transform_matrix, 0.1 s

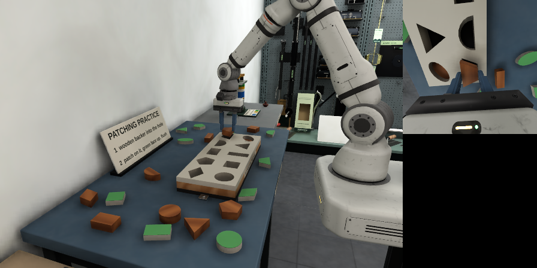R 500 -207 85, 1 -1 -100, 100 -7 1, 38. Base. Camera 294 863 420, 27 -91 -32, -96 -28 -1
matrix: 0.073 0.997 0.005 0.500 0.997 -0.073 -0.006 -0.207 -0.005 0.006 -1.000 0.085; gripper: 0.038
base: 0.000 0.000 0.000

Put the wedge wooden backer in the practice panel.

matrix: 0.068 0.998 -0.001 0.501 0.998 -0.068 -0.004 -0.207 -0.004 -0.001 -1.000 0.081; gripper: 0.034
